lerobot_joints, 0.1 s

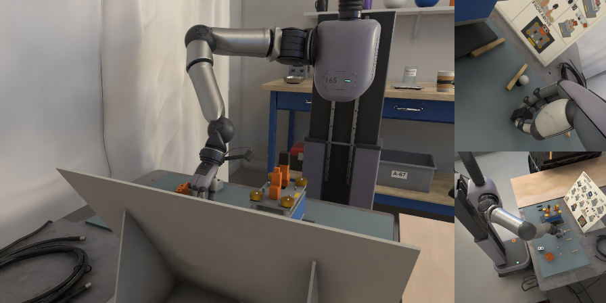R joints 103 54 32 108 23 36 -76, 483 -232 766, 0 0 -100, 100 -6 -1, 10, tips 12 27 104, 21 49 106, 5 51 105, -8 34 50. Torso joints 773. Base. Camera 1098 141 1146, -85 -43 -31, -45 89 0
{"j1.pos": 102.9, "j2.pos": 54.2, "j3.pos": 32.0, "j4.pos": 107.8, "j5.pos": 22.6, "j6.pos": 35.7, "j7.pos": -75.6, "grip.pos": 13, "thumb_x.pos": 12.3, "thumb_y.pos": 27.0, "thumb_z.pos": 104.4, "index_x.pos": 20.9, "index_y.pos": 49.1, "index_z.pos": 105.8, "middle_x.pos": 4.9, "middle_y.pos": 50.8, "middle_z.pos": 105.3, "ring_x.pos": -8.3, "ring_y.pos": 34.1, "ring_z.pos": 49.6, "t1.pos": 772.6, "forward.pos": 0.0, "left.pos": 0.0, "turn_left.pos": 0.0}

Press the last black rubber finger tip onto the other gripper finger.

{"j1.pos": 109.4, "j2.pos": 52.7, "j3.pos": 30.7, "j4.pos": 112.1, "j5.pos": 29.1, "j6.pos": 38.5, "j7.pos": -78.2, "grip.pos": 0, "thumb_x.pos": 14.5, "thumb_y.pos": 44.6, "thumb_z.pos": 97.9, "index_x.pos": 18.1, "index_y.pos": 39.6, "index_z.pos": 102.7, "middle_x.pos": 4.4, "middle_y.pos": 42.8, "middle_z.pos": 101.9, "ring_x.pos": -8.3, "ring_y.pos": 34.6, "ring_z.pos": 48.7, "t1.pos": 773.1, "forward.pos": 0.0, "left.pos": 0.1, "turn_left.pos": 0.0}
